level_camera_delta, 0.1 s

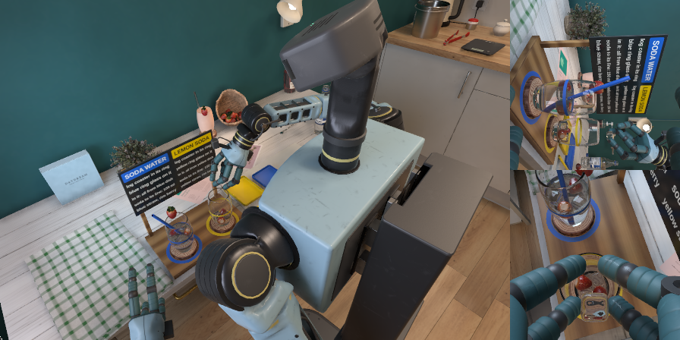R -132 625 677, -54 80 -27, -44 0 90, 8, tips 18 -14 130, 19 10 129, -19 17 131, -19 -18 131. L -271 657 353, -29 7 96, 3 -100 8, 112, tips 19 66 131, 19 -66 131, -19 -66 131, -19 66 131. Base. Camera 823, -3 65 76, 100 4 0

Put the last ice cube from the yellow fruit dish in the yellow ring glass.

R482518485500500500492t500507497i500491495m500484493r500516493 L500500500500500500500 B500500500
